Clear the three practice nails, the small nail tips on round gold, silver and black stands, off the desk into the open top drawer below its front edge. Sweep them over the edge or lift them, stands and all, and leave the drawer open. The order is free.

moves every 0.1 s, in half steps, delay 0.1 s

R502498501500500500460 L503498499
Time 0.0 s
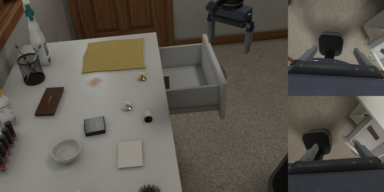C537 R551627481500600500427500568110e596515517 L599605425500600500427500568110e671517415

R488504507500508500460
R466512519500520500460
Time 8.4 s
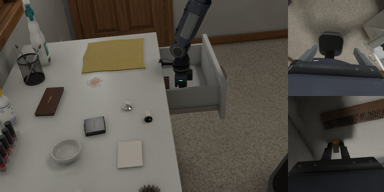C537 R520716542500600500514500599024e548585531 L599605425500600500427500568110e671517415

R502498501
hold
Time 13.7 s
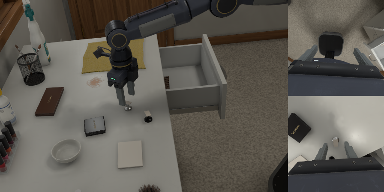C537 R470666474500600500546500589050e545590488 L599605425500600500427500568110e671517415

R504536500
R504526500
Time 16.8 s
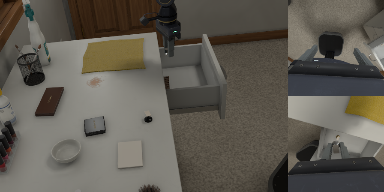C537 R508661535499600500461500592024e562544526 L599605425500600500427500568110e671517415

R564558552500462500500
R548582539500464500500
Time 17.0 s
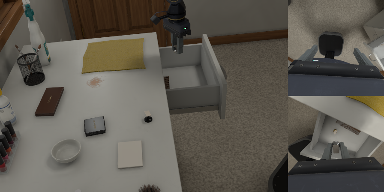C537 R518663543500600500446500584024e565543530 L599605425500600500427500568110e671517415

R531598524500464500500
R518604513502464501500
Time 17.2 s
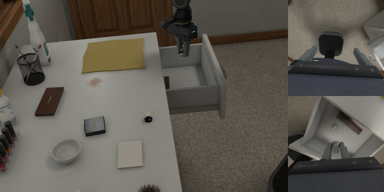C537 R523672548500600500436500576024e564547535 L599605425500600500427500568110e671517415

R511610505501462503500
R504606502501464503500
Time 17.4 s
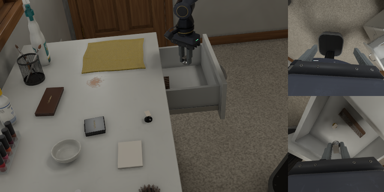C537 R525683549500600500426500567024e561555538 L599605425500600500427500568110e671517415

R504604502500468500500
R502594501500474500500
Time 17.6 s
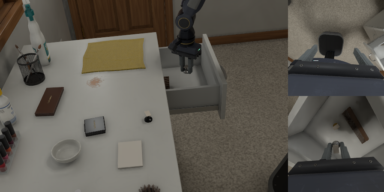C537 R525694550500600500418500557024e557564541 L599605425500600500427500568110e671517414

R502582501
R501566498
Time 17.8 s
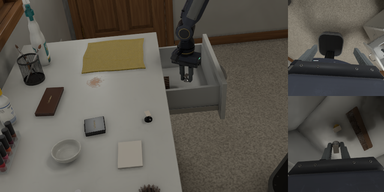C537 R526705550500600500413500549024e555573543 L599605425500600500427500568110e671517414

R500548500
R502530501501498503516
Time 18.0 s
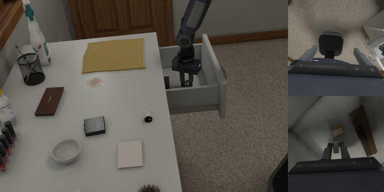C537 R525711550500600500412500547024e554580543 L599605425500600500427500568110e671517414

R502514501
R503504499500500500500
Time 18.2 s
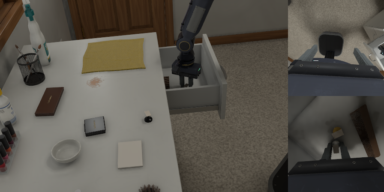C537 R525716550500600500412500547024e553584543 L599605425500600500427500568110e671517414

hold
hold
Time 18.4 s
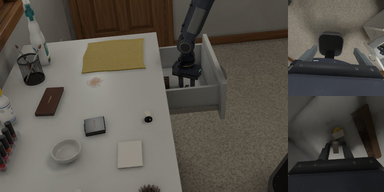C537 R525717550499600500411499546037e553585543 L599605425500600500427500568110e671517414

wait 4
R500498500
hold
